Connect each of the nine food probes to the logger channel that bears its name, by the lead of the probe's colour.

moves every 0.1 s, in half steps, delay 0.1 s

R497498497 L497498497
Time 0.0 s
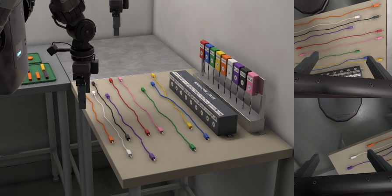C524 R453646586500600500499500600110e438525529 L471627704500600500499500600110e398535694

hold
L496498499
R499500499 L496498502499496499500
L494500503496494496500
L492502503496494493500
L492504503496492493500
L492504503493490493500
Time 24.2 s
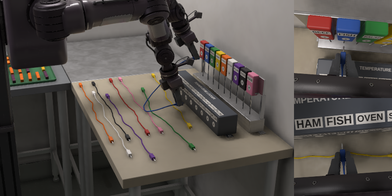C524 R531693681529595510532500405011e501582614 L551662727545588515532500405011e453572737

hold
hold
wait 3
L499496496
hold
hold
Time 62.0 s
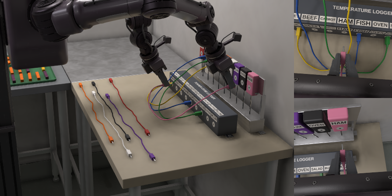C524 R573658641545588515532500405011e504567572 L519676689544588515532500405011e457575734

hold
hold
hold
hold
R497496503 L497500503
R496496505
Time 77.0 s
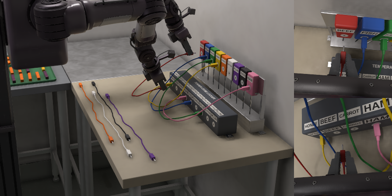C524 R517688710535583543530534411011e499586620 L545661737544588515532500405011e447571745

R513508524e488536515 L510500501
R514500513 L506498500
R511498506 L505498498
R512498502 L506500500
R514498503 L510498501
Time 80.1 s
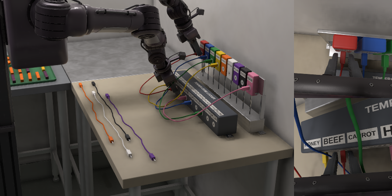C524 R528693719535583544530534411023e496597623 L554662741544588515532500405023e453575739

R498498495
R497488490 L495488496
R495474485 L491476495
R490452473500504500500 L482458492500498500500
R485432457498508499500 L467442486500494500500
R485426440496516501500 L447448482500484500500
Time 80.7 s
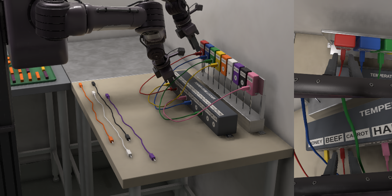C524 R527685715536583543528534410023e499593620 L552656740544588516533500406023e451572740

R485432427494526504500 L432468476500472500500
R485452414492534506500e512470466 L424494475500466500500
R486474402492536504500e514480467 L424514475500464500500
R486492394492534504500e512488460 L424528475500464500500
R488500390490536505500 L424534475501464503500
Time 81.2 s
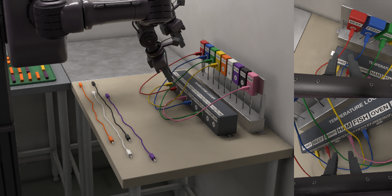C524 R523672696542586529505530405023e504582607 L535651735540588526555499417023e443566746

R487500392490536505500 L426530476499464502500e508506494
R485506391492536506500 L424536475500466500500
R485508391492536504500e504480472 L424536475500466500500
R484510393490536503500e498456487 L424536474499464502500e521502482
R484510393490536505500e498456489 L426538476499464502500e526496473
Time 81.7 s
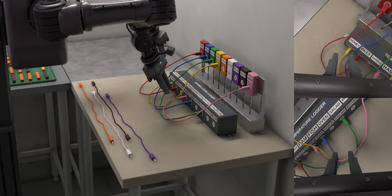C524 R519673663545589506469522407023e507579597 L512662728527588538582499443023e444569747

R484512393490536505500e498466482 L425538478502464501500e527494471
R483514392490536503500e499476478 L426538476500464500500e529490466
R483514392490536503500e497478478 L426536476500464500500e531496466
R480514393492534506500e500488470 L424536475500464500500e528502468
R479514397492534506500 L422536475500464500500e528510469
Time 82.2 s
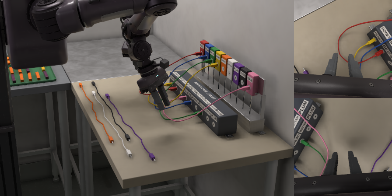C524 R515677634540590484439513422023e506570591 L492673722513588545596500473023e450567739

R476518398492536504500 L424536475500464500500e523516476
R474520400490534503500 L424536475499464502500e521512476
R470524403490534505500 L424534474500464500500e521518478
R468524408492534504500 L426530474500464500500e515526488
R468524423492534504500 L433526479500464500500e512522489
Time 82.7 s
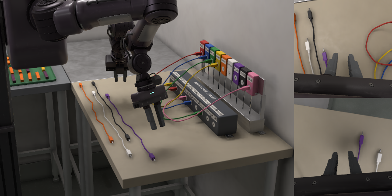C524 R508683607527590466417505445023e506572579 L471683715497588547600500507023e457570732

R469522438492534504500 L445520483500466500500e512510485
R478516459493526502500 L460514488500474500500e508504488
R485512476495516502500 L475508493500484500500
R491506490497508501500 L488504498499492502500
hold
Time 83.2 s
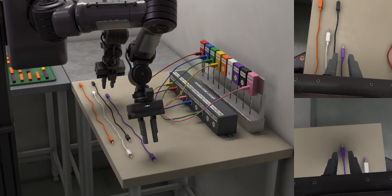C524 R503688594516588456406500466023e506577573 L460688711486588545595500531023e459574729

R497498501 L498500499
hold
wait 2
L497498501
R499498504 L497500503
hold
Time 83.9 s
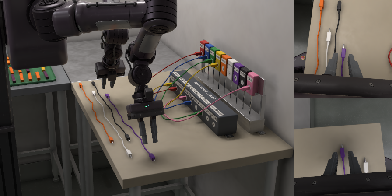C524 R502688594516588456406500466023e506578573 L460688711485588545595501531023e459574729

hold
hold
R499508496 L498506506
R501518490 L496516511501498498500
R504528489500498500500 L495530513
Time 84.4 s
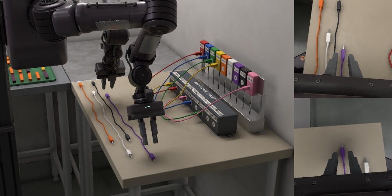C524 R503689594516588456406500466023e506578574 L459689713485588545595500531023e459574730

R503536491 L495538513
R502536494 L497536509
R499528497500498500500 L497528503
R498518499 L497518501
R498510499 L498510499
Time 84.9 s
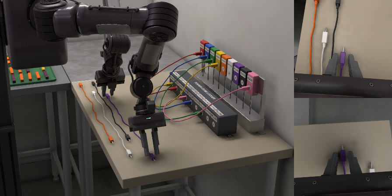C524 R504698592516588456406500465023e507584574 L459698715485588545595500532023e460581730

L498504499498498499500
hold
L497500501500500500500
R497498501500500500477 L498500499500500500477
L498500499500500500500
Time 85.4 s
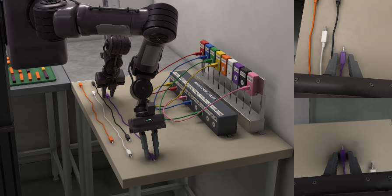C524 R504699592516588456406500465023e507585574 L459699715485588544595500533023e460582730

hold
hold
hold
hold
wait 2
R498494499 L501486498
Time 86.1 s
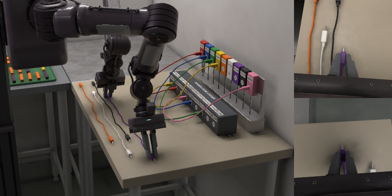C524 R504699592516588456406500465011e507585574 L459699715485588544595500533011e460582730

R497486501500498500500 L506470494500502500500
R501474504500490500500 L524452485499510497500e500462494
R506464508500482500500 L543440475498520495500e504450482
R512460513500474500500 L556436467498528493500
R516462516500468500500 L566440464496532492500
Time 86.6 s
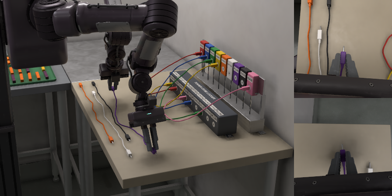C524 R505693593520588458410500456011e507581574 L466688711492589544597498522011e460574729

R519464519500466500500 L571446461496534492500
R522464522501466498500 L573448460495534490500
R523468525501468498500e495468502 L573450460495534490500
R523470525500468500500e494470500 L574450458494534492500
R524472528500466500500 L575452456496532492500
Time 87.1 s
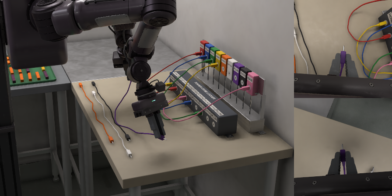C524 R511684599533588467429500430011e506572573 L487673699513591540599490490011e459563724

R526474528500466500500 L575454456497532490500e498470480
R526476528500468500500 L575456456495534490500e495472483
R527480531501468498500 L577458457495534490500
R528482535501466498500e495498477 L577460457494534492500
R528484535500466500500e496512469 L578460458494534492500
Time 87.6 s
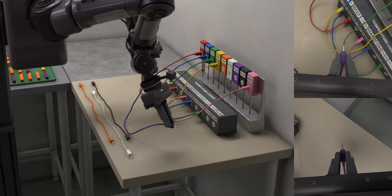C524 R519677607542588479455500411011e504566570 L508661687531590529590482460011e458555719

R528488535500466500500e496516469 L581464456495534490500
R529492533500466500500e496522469 L581468456497534490500
R528494535500466500500e496524469 L581472456497534490500
R527494537501466498500e495526471 L582476459495534490500
R525496536501468498500e495526473 L585486462494534492500
